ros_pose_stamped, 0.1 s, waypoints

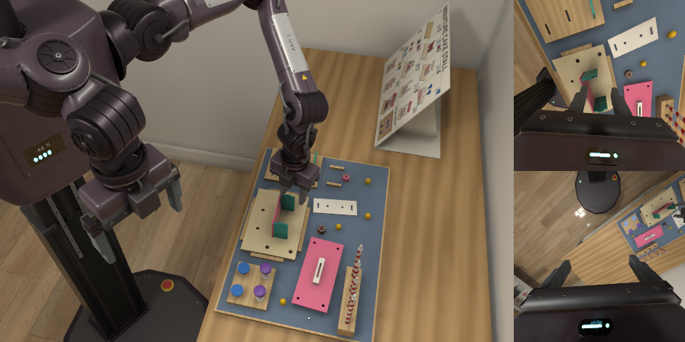R 376 -15 520, 0 0 -100, 0 100 0, 110. L 301 415 124, 0 0 -100, 99 16 0, 44. Base. Camera 782 -181 1114, -46 45 -76, 72 70 -2
right_pose: {position: {x: 0.3763, y: -0.0145, z: 0.5196}, orientation: {x: 0.000, y: -1.000, z: 0.001, w: 0.001}}
right_gripper: {position: 0.1100}
left_pose: {position: {x: 0.3010, y: 0.4154, z: 0.1237}, orientation: {x: -0.647, y: -0.762, z: -0.001, w: 0.000}}
left_gripper: {position: 0.0438}
base: {forward: 0.0000, left: 0.0000, turn_left: 0.000}

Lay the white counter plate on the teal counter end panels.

right_pose: {position: {x: 0.3768, y: -0.0150, z: 0.5195}, orientation: {x: 0.000, y: -1.000, z: 0.001, w: 0.000}}
left_pose: {position: {x: 0.3163, y: 0.4449, z: 0.1224}, orientation: {x: -0.747, y: -0.665, z: 0.000, w: 0.000}}
left_gripper: {position: 0.0529}
base: {forward: -0.0002, left: -0.0001, turn_left: 0.000}
